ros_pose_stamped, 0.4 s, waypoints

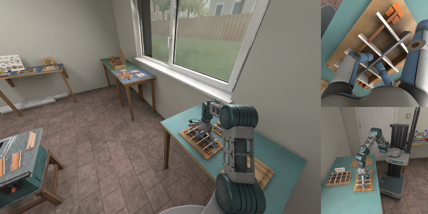R 567 -220 38, 0 -2 -100, 45 -89 1, 17, tips 0 -18 157, 124 0 138, 0 18 157, -124 0 138. Base. Camera 28 153 713, 81 -9 -57, -11 -99 0
pose: {position: {x: 0.5669, y: -0.2196, z: 0.0376}, orientation: {x: 0.973, y: 0.231, z: -0.003, w: 0.007}}
gripper: {position: 0.0171}
thumb: {thumb_x: 0.0000, thumb_y: -0.0181, thumb_z: 0.1575}
index: {index_x: 0.1245, index_y: 0.0000, index_z: 0.1377}
middle: {middle_x: 0.0000, middle_y: 0.0180, middle_z: 0.1569}
ring: {ring_x: -0.1239, ring_y: 0.0000, ring_z: 0.1382}
base: {forward: 0.0000, left: 0.0000, turn_left: 0.000}

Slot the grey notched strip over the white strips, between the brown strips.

pose: {position: {x: 0.5670, y: -0.2196, z: 0.0877}, orientation: {x: 0.973, y: 0.231, z: 0.000, w: 0.003}}
gripper: {position: 0.0173}
thumb: {thumb_x: 0.0000, thumb_y: -0.0181, thumb_z: 0.1578}
index: {index_x: 0.1242, index_y: 0.0000, index_z: 0.1380}
middle: {middle_x: 0.0000, middle_y: 0.0179, middle_z: 0.1578}
ring: {ring_x: -0.1243, ring_y: 0.0000, ring_z: 0.1387}
